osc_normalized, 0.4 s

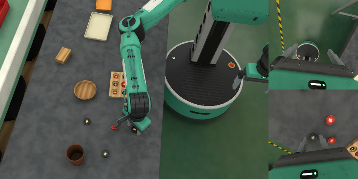R 739 -445 24, 0 0 -100, -65 -76 0, 44. L 603 -33 213, 0 0 -100, 0 -100 0, 110. Camera 1225 -471 1129, -51 0 -86, -10 99 7

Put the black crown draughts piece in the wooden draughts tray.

[-0.001, -0.003, -0.030, 0.000, 0.000, 0.000, 0.20, 0.000, -0.001, 0.000, 0.000, 0.000, 0.000, -1.00]
